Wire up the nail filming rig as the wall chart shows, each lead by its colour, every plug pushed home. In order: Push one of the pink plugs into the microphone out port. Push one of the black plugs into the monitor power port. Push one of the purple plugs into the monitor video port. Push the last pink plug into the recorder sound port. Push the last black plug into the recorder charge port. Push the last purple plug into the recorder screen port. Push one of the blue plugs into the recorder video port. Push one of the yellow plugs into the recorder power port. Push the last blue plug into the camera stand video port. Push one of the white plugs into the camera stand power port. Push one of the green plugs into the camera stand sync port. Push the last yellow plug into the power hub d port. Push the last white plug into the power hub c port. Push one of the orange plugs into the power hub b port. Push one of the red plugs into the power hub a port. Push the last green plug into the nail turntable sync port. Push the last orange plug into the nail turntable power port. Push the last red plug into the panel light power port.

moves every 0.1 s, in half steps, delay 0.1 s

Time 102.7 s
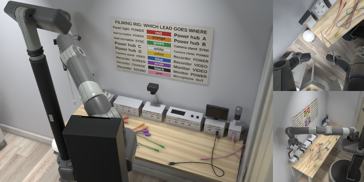C536 R378721646494600494536497407045t500465658i530621660m500533661r470625657e414667558

R515584494i500504496
R530594490500498500500
R539600484
R547604481
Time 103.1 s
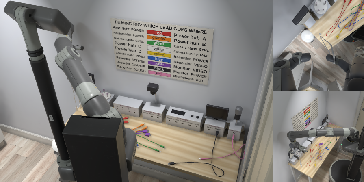C536 R382742645493599493539496408045t500465658i530621660m500533660r470625657e407666553

R556602478
R565600474i500505496
R571600471
R576598469i500503497
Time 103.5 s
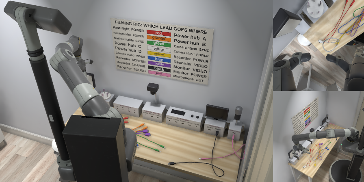C536 R395765639493599493539496408045t500465658i530623658m500533660r470625657e403667550

R578598469e488522502
R580596468
R580596468t500497501m500503503
R576590469t500494509m500512516
